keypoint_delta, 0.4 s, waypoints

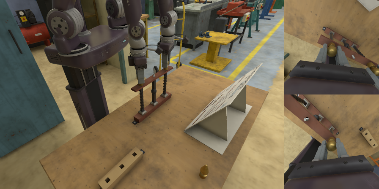R -26 379 631, 1 100 0, 20 0 -98, 31. L 111 379 777, -1 100 0, -42 0 -91, 31. Base. Camera 629, -3 60 80, 100 5 0

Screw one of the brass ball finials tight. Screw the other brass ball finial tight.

R500500500462499496538499505 L499500500534500481468499519 B500500500
